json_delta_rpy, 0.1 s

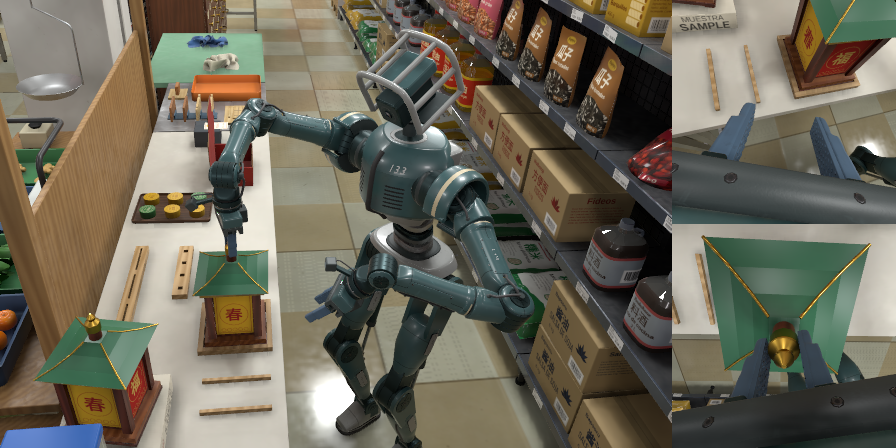R 547 -79 274, -1 0 -100, -30 -96 0, 29. L 477 189 229, 40 -58 -70, -82 -57 0, 58. Base. Camera 1118 1023 1154, -53 -64 -55, -79 62 4

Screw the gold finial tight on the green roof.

{"right": {"rotation": {"roll": 0.0, "pitch": 0.0, "yaw": -3.5}, "grip": 0.17}}
